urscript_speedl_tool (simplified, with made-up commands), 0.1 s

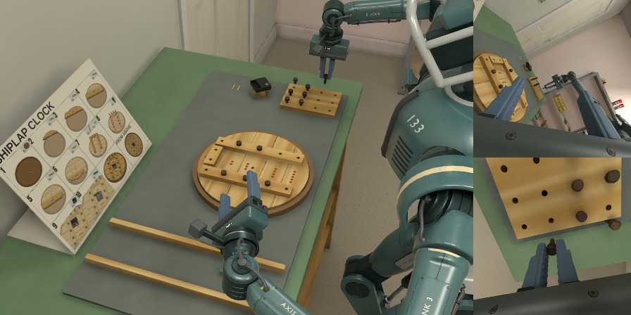R 266 977 1432, 0 100 0, -94 0 33, 13. L -6 786 757, -1 0 100, 64 -77 1, 73. Base. Camera 1054, -1 68 73, 100 1 0

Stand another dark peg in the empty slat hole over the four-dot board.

right: speedl(in_tool([0.204, 0.024, -0.082, 0.00, 0.00, 0.00]), a=5)
right: rq_move(255)
left: speedl(in_tool([0.000, 0.000, 0.000, 0.00, 0.00, 0.00]), a=5)
left: rq_move(86)
set_base([0.000, 0.000, 0.00])
